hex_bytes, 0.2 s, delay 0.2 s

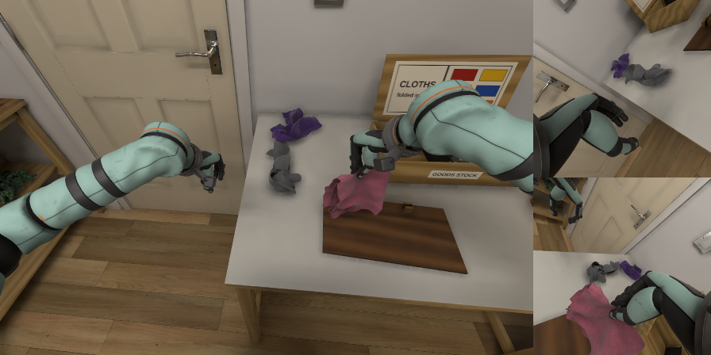R 176 356 350, 0 100 -1, -36 0 93, 0, tips 12 29 105, 18 39 105, 3 39 106. L -130 441 397, 0 100 -1, -32 -1 -95, 30, tips 13 -18 104, 18 -60 105, 3 -61 105. Base. Head 5 38. Camera 563, -1 73 68, 100 1 0

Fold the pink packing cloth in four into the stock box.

8107EF7F4800800800FFF8008008008008008008008008008008147F5800800800A108008008008008008008008008008517EE800800800
